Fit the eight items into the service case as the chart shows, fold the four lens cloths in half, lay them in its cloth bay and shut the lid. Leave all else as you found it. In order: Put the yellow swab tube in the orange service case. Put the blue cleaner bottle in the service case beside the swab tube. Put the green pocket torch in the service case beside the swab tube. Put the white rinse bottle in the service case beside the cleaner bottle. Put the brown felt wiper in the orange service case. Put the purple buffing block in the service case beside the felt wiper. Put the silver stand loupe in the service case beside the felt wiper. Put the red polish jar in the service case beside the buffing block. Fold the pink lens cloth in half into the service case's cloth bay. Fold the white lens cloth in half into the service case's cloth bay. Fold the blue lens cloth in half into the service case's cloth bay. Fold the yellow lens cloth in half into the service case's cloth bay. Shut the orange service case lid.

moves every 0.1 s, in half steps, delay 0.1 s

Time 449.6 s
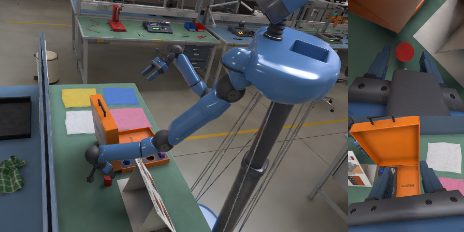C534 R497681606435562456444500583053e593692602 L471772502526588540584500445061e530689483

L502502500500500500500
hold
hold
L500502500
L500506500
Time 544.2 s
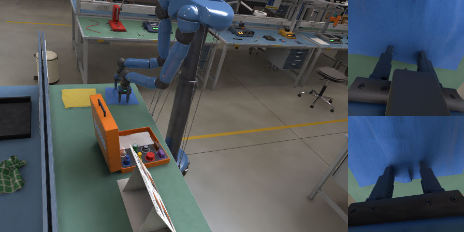C534 R446790748500600500405500469050e524713749 L461790701500600500595500531050e526711659

R503506509 L499506506
R501508506500502500500 L497508504
R500508502 L500508500
R500506500 L500506500
hold
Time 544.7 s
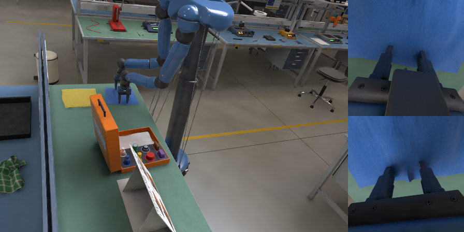C534 R447792749500600500405500470050e524713749 L461791702500600500595500530050e525711660

R500506500 L500506500
hold
hold
R500506500500500500490 L500506500500500500492
R500506500500500500490
R500506500500500500490
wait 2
R500506500498500500503
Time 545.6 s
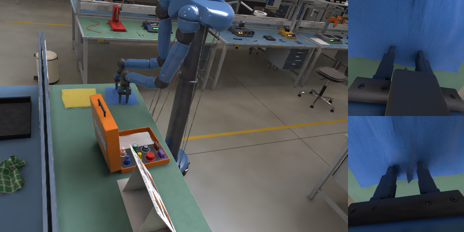C534 R447792749500600501405500470041e524713749 L461791702500600500595500530042e525711660

R500506500498500500496 L500506498500500500494
R500506502500500500500
hold
R500506500
R500506500500500500491 L500506498500500500493
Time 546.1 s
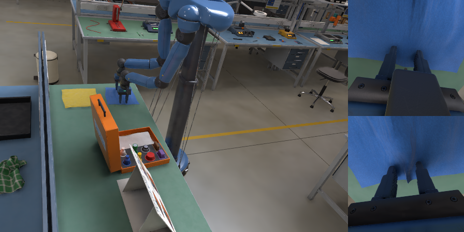C534 R447792749500600500405500470038e524713749 L461791702500600500595500530037e525711660

hold
hold
hold
R498506500500500500495 L502506498500500498494
hold
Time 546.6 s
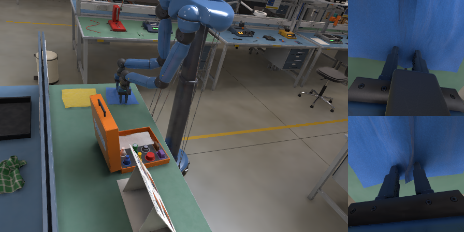C534 R447792749500600500405500470026e524713749 L461791702499600500595501530025e525711660

L502506498
hold
R500506500500500500492 L502506498498502500493
hold
hold
hold
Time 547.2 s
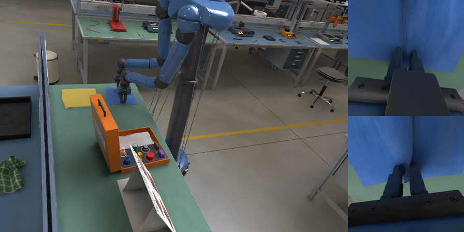C534 R447792749500600501405500470018e524713749 L460791702499600500596501530019e525711660

R500506500498500500494 L504506499500500498493
hold
R500506500500500500500
hold
R500506500500500500495 L504506499498500498496
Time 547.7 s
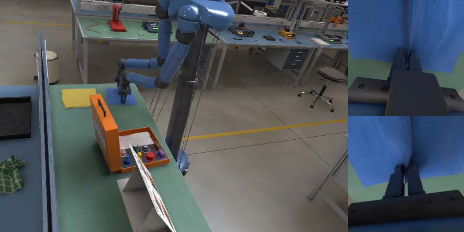C534 R447792749500600500405500470013e524713749 L460791702499600500596501530012e525711660

hold
L504506499
hold
R500506500500500500495 L504506499500500498495
hold
hold
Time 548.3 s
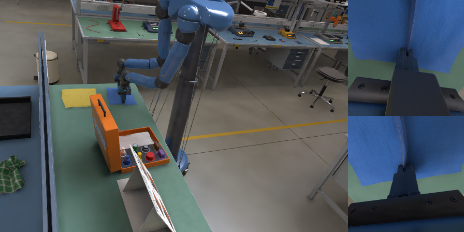C534 R446792749500600500405500470003e524713749 L461791702499600500595501530003e525711660

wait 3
R502500500 L502502498
R502492500 L502494498
R502478500 L502480498
R500466500 L502466500
R502456500 L502456498
R502450500 L502450498
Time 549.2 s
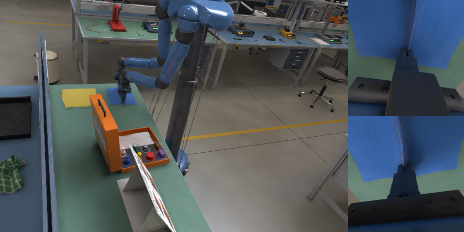C534 R446787749500600500405500470002e525713749 L461787702500600500595500530003e527712659

R498448498 L500448498
R495448493500498500500 L501448496500498498500
R492446487500496500500 L500446490500494500500
R491446480502492500500 L501446484500492500500
R486450471502490500500 L502450478502490500500
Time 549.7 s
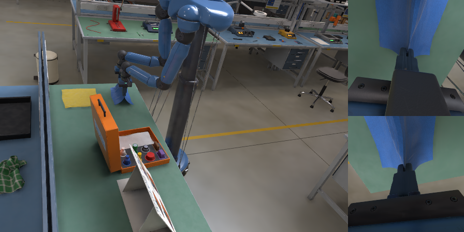C534 R446773747499600500405500469002e526713750 L461773701500600501595500532003e529712657

R483454467502488500500 L502454474502488500500
R483458467504488501500 L500460474502488500500
R485464469502490500500 L500464476502490500500
R487476478500492502500 L501476482502494500500
R494486487 L502486490500496500500
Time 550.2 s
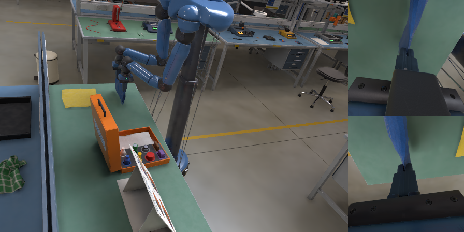C534 R442760739499600503409500459002e520713751 L461760694499600503591500541003e531713654

R499494496500498500500
L500498500500498500500
R500500500
hold
hold
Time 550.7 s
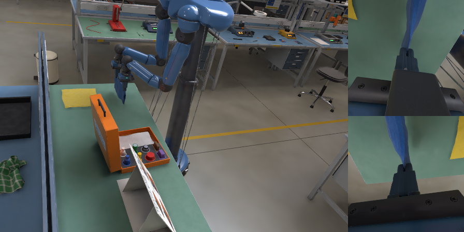C534 R441759737498600503410500457002e519714751 L462758693499600503590500543003e532713654

B500501505
B501504517
B502507533
B504510547
R499498494502500500500 B504513558
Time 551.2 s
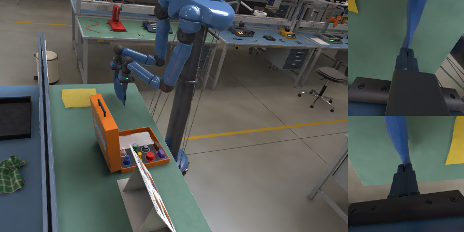C534 R439759731498600502412500453002e517714748 L462758688499600502588500547003e535713652

B504515565
R501500498 B504515568
B504514565
B504513559
B503510548
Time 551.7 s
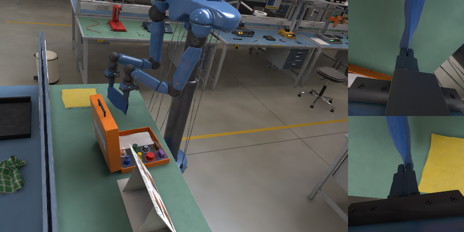C534 R437759695497600503426500433002e508714732 L470759659498600503574500567003e548713643

B502507534
B501504519
hold
hold
hold
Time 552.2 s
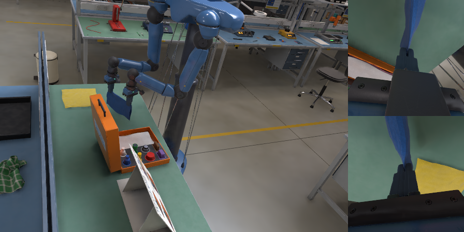C534 R439759679497600503434500425002e506714723 L476759647498600502566500575003e556713640

hold
hold
hold
hold
hold
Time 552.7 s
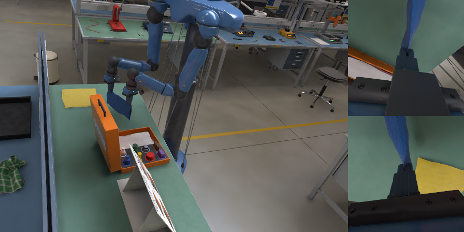C534 R439759680497600502434500425002e506714724 L476759648498600502566500575003e556713640

hold
hold
hold
hold
hold
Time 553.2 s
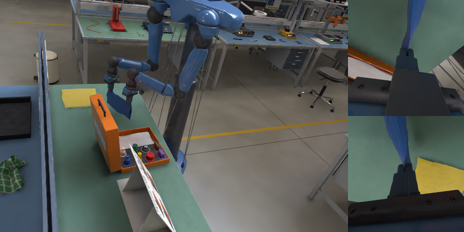C534 R439759680497600502434500425002e506714724 L476759648498600502566500575003e556713640

hold
R502498494500496500500 L504498498500496500500
R500496486499492502500 L509496496499492502500
R501494472498484503500 L518494495501484503500
R501492461496478502500 L524492492500478504500
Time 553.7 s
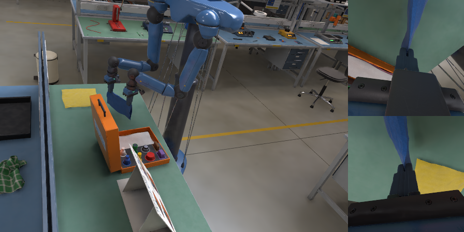C534 R439758679496600502436499423002e505714723 L477758647497600502564500577003e557713640

R503490450496472502500 L531492489498472503500
R505488444495468504500 L533490490498468503500
R505488439494466506500 L533488490498468503500
R506488438493466503500 L530488490498468503500
R509488437493468503500 L527488491497466505500
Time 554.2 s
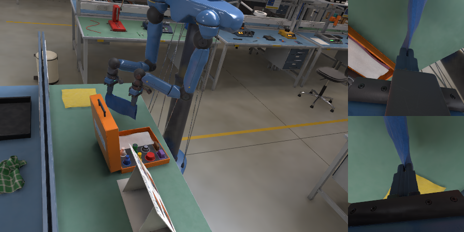C534 R440756665493600497459494409002e500714721 L485756644493600499541503591003e566714639

R511488438493468503500 L527490491495466504500
R513488435493466503500 L528490489496468502500
R517488432492466502500 L527488487496468502500
R522490428493468500500 L525490483496466502500
R524490425494468501500 L525490480496468502500
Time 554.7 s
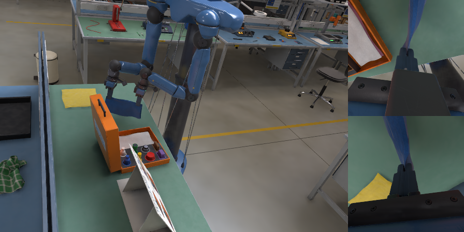C534 R443753647493599488490488401002e495714715 L492753641491599493511508599003e575714638

R526490422494470501500 L525492476496470502500
R528492423496472500500 L525492471494472501500
R531494425496474500500 L525494468496474500500
R533494426496476500500 L524494466496476500500
R532496428498478499500 L526496462496478500500
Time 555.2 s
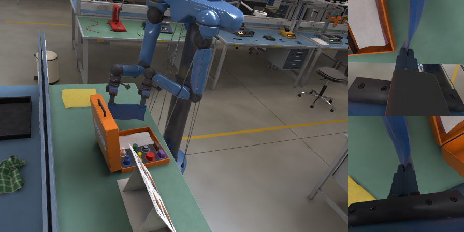C534 R451750626496598483517484403002e490713704 L499750634492599487483511598003e581714638

R533496429500480500500 L526496459496480500500
R535496430500482500500 L525498457497482498500
R535498430498484499500 L526498455497484498500
R532498430498484499500 L525498454496484500500
R532498430497486501500 L523498453496486500500
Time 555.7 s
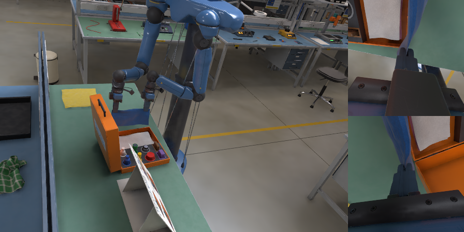C534 R460750606500598482535483408002e487709690 L506750623496598483465515593003e585713640

R533498433498488499500 L524500451497488498500
R530498434500490500500 L525500450497490498500
R530500434500494500500 L525500445498494499500
R530502434497496501500 L526500441499496497500
R525502438 L524502440
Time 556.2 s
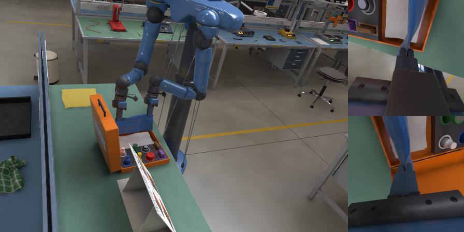C534 R469750587502598482544483412002e487702674 L513750609499598480456517588003e587712644

R523504441498498499500 L522506443497498498500
R522508447498500499500 L522508447
R519510455 L520512454499500497500
R517514461498500499500 L516516460
R514518466 L514518466499500497500
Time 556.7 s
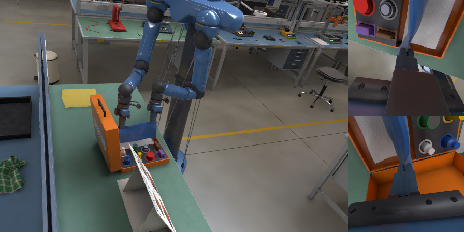C534 R475752571502598481545482412002e488694662 L519752594501598480455518588003e584713647

R513518473 L513518473
R509514478 L509514478
R507510485 L507510485
R505506492 L505506492
L502502497
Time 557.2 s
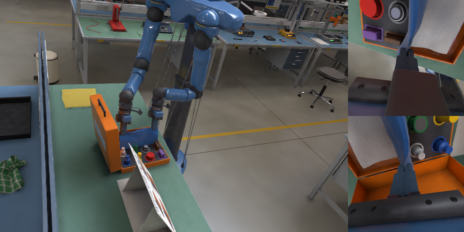C534 R478756564503598480545481412002e488687654 L522756586502598480456519588003e582713648

hold
hold
R500500500
hold
hold
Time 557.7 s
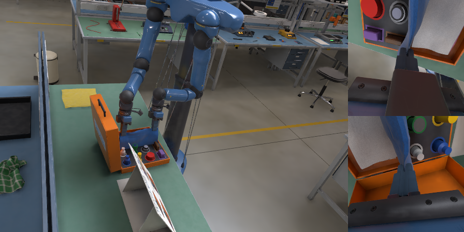C534 R479757564503598480545481412002e488687653 L522757586502598480456519588003e582713648

hold
hold
R499502502 L500502500
R499506502 L500506500503498499500
R499510502502500501500 L499510502
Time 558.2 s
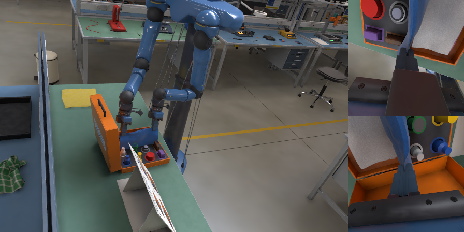C534 R479757564503598480545481412002e488687653 L522757586502598480456519588003e582713648

R499514502503500502500 L498516503502500501500
R497520505 L497520505503500502500
R495522508 L496522507
R491522514497500501500 L493520515497500501500
R490520520494500498500 L489520521494500498500
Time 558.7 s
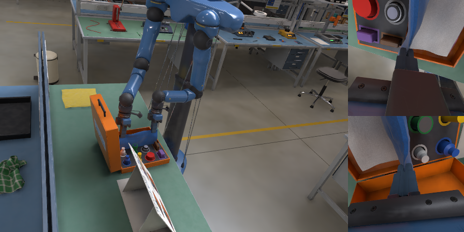C534 R478762565502598482545483412002e488686653 L521761587502598482455516588003e582713648

R489518524493498496500 L489518524493500496500
R487518525492498495500 L488518526492500495500
R487520525490500496500 L488520526490500496500
R487522527490500496500 L487522525490500496500
R487522527492500495500 L486524526490500496500
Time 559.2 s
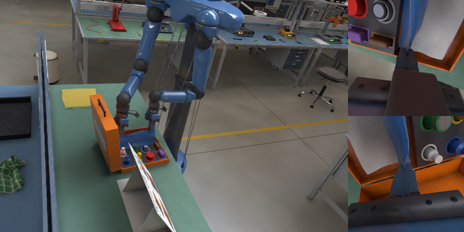C534 R475767571505597475544476414002e487694662 L518767593505597475456525586003e585712647

R487524525492500495500 L486524526490500496500
R487524525490500496500 L488522526493500496500
R487524525490500496500 L487522525493500496500
R488522523492500495500 L488522523493500496500
R488522523493500496500 L489522524493500496500
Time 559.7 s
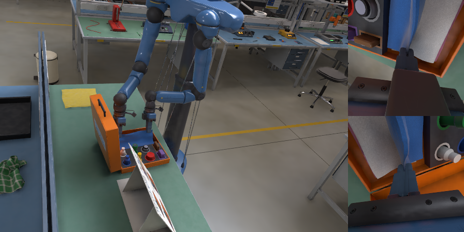C534 R471774578509594467543467416002e486701673 L515774600509594467457534584003e585713643

R489522521492500497500 L489522521494500498500
R491522522494500498500 L489520521494500498500
R491520522495500497500 L490520520495500497500
R490520520495500497500 L492520521495500497500
R489518517495500497500 L491518518495500497500
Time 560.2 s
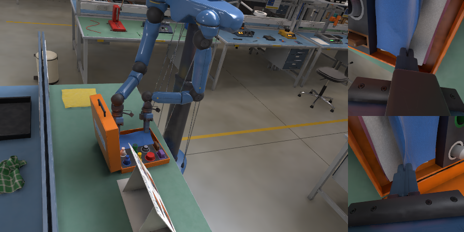C534 R468780584512592462542460418002e485705680 L512780606512591461458540582003e583713640

R492516516495500497500 L492516516497500498500
R495512511 L495512511498500499500
R498506506497500501500 L497506508498500499500
R500502504
hold
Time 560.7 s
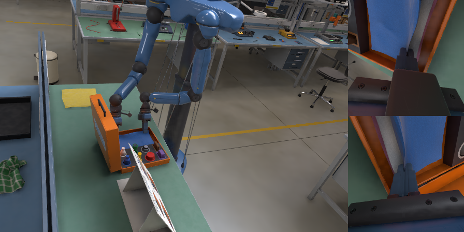C534 R466784588513590458541457420002e485706683 L510784610514590458459543580003e580714639

hold
hold
R500500500497500498500 L499500502496500500500
R497500501493500496500 L499500502492500497500
R496500502492500495500 L498498503492500495500
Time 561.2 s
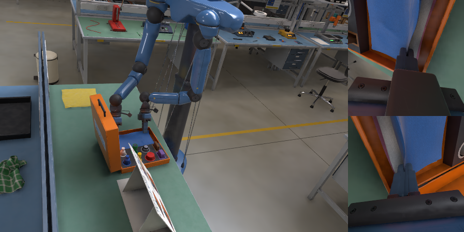C534 R466784588514589457541455421002e485707684 L510784610514589457460545580003e580714639

R496498502489500495500 L500498504490500494500
R496498502489500495500 L500500504490500496500
R499500502493500496500 L501500503492500497500
R500500500497500498500
hold
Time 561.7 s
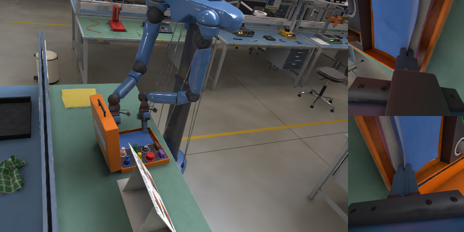C534 R465784588518585450539447424002e484708687 L509784611517585450462553576003e577714638

hold
R500498500500500500511 L502500501500500500512
hold
hold
hold
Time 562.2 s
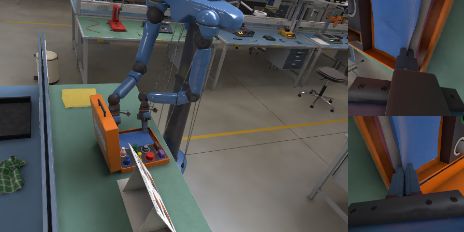C534 R465784588518585450539447424013e484708687 L510784611517585450462553576003e577714638

hold
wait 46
L499498502
R501498503
L499496502
R498494503 L499494502
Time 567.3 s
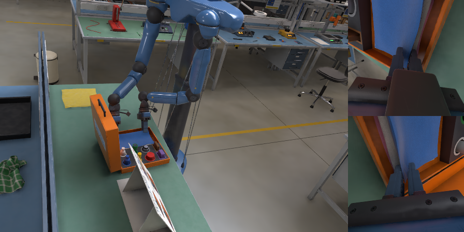C534 R465784588518585450539447424013e485708688 L510784611517585450462553576015e577714638

R497490505 L498490506
R497488508 L497488508
R497486508 L497488508
R497480512 L495480511
R495472518 L494470517
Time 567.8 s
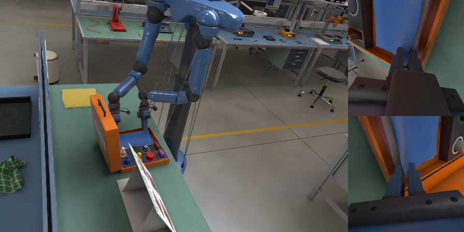C534 R465781590518585450539447424013e485709690 L509781613517585450462553576015e577714638

R488464530502502501504 L490464527504502500504
R478464545507506504500 L483464534508506503500
R467466560511512505511 L476466542513510506510
R460468574516516505500 L472468548519514507500
R456470581518518505509 L468470551523518508507
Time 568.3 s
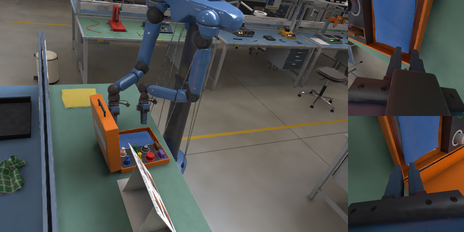C534 R460772600514587453536451420022e488712699 L505772621513588454464547580024e576714638

R453470581520520506500 L466470550525522506500
R454474580518524505504 L466472542523524505504
R453478577519526503500 L466476531519526503500
R454480573518528502504 L466480521518528502503
R457482568516530501500 L464482515516528501500
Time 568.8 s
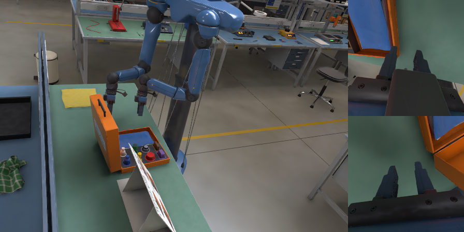C534 R447764623502594467520468408035e491713708 L496764633500596472481527594035e574714638

R462484564514530500500 L464484512513530499503
R464486560515530498500 L464486508511530498500
R465488558515532498504 L465486504511530498500
R467488555514532497500 L464486501511530498500
R471488553512530496500 L461488501509532496504
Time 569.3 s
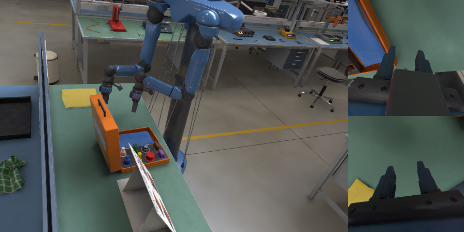C534 R437760640495598481491481402043e491714711 L486760636496599486509515599041e567714639

R471488553512530496500 L460488500508532495500
R474488552512532496504 L458488502508530495500
R477488552510532495500 L457488504508530495500
R478488550510530495500 L458488502508530495504
R479488548510528495500 L458488502508530495500
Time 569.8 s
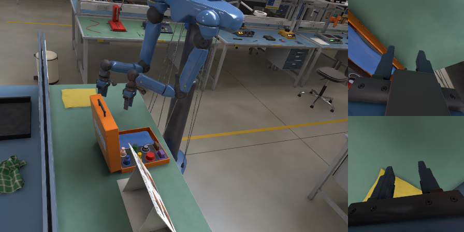C534 R429756655496600493462492408047e490714711 L475757636497600495538506592045e555713639

R484490540509524494503 L463490502505524496500
R490494527505518496500 L475494503504516498500
R494498513504510498500 L487496501503508499500
R500498504 L496498500
R502498501 L500498500500500500500
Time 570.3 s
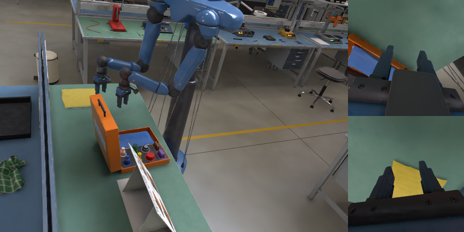C534 R425755664500600500444500417050e488713711 L466754637500600500555500583049e545711638

hold
hold
hold
B500499499
L500500500 B499498491
B498495477
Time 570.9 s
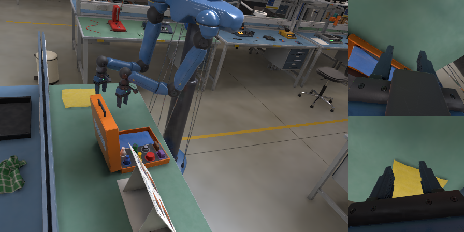C534 R425754664500600501444500417050e488713711 L466754637500600500555500583049e545710638

B497492461
B496489448
B495487438
B494485433
B494486433
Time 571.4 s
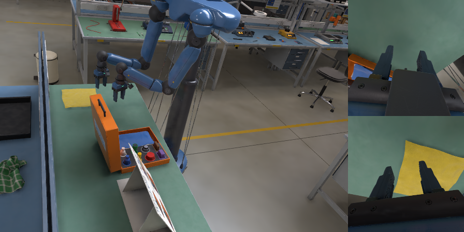C534 R421754689500600501432501427050e490713725 L457754655500600500568500573049e534710644

B494487437
B495489445
B496491457
B498495471
B499498487
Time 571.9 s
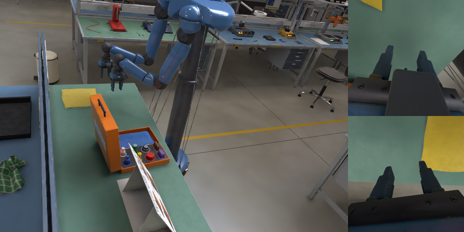C534 R421754725500600500417500444050e497713744 L449754684500600500583500556049e522710656

hold
hold
hold
hold
hold
